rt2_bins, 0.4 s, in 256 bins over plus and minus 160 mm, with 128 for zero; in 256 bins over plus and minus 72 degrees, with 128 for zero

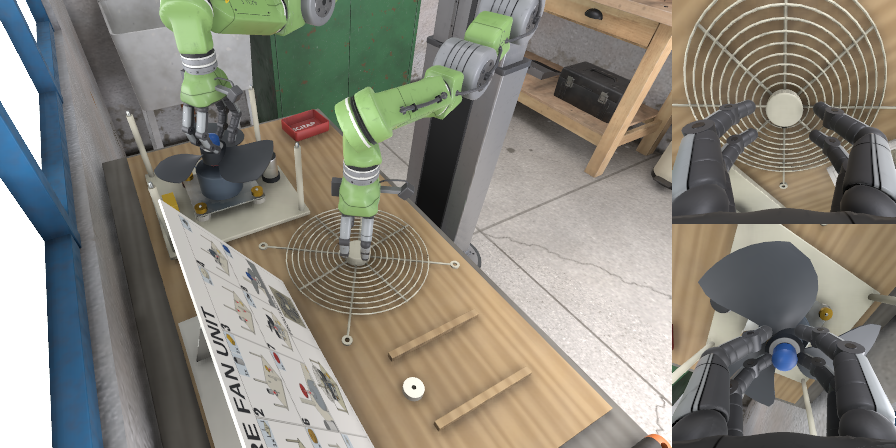R 651 -6 165, 0 0 -100, 93 36 0, 24, tips 18 -20 147, 18 20 147, -18 22 148, -18 -21 147. L 521 300 61, -1 -1 -100, 69 73 -1, 63, tips 18 39 147, 18 -39 147, -18 -40 147, -18 39 146. Base. Camera 877 728 630, -42 -59 -69, -82 58 1

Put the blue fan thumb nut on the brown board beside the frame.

0 121 119 128 128 128 218 206 128 128 128 128 128 128 128 126 127 128 129 127 128 128 128 128 128 128 129 128 128 128 128 128 128 128 128 128 128 128 128 128 128 128
